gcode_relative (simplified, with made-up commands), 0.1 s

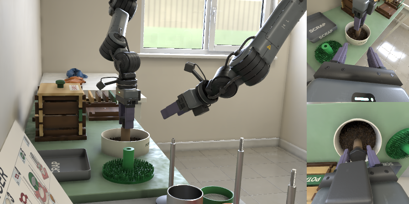R 221 -27 917, -1 0 -100, -15 99 0, 53. L 110 141 992, 46 -70 -55, -83 -55 0, 60. Base. Camera 450 1147 1231, -26 -95 -20, -97 26 4

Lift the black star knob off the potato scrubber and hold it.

T1 G91 G1 X0.0 Y0.0 Z0.0 A-0.2 B-0.1 C-11.6 S53.8
